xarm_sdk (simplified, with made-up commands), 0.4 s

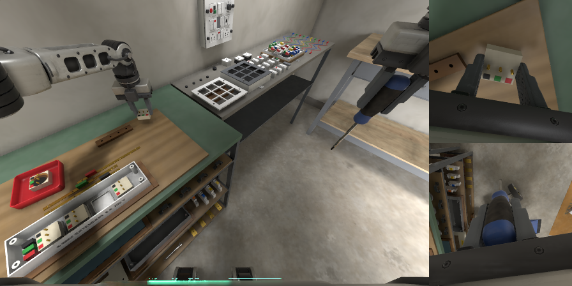R 370 -315 264, 0 0 -100, -47 -88 0, 29. L 593 273 64, 0 0 -100, 16 -99 0, 43. Base. Head 0 50. Camera 117 0 450, 64 0 -77, 0 -100 0
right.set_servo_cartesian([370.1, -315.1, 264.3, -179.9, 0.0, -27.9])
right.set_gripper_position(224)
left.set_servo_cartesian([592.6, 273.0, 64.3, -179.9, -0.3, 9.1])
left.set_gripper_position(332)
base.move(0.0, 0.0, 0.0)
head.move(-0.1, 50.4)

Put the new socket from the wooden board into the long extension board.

right.set_servo_cartesian([370.0, -315.1, 264.6, -179.9, 0.0, -27.9])
right.set_gripper_position(0)
left.set_servo_cartesian([561.8, 213.1, 84.6, -179.9, 0.0, -2.6])
left.set_gripper_position(254)
head.move(0.0, 50.3)
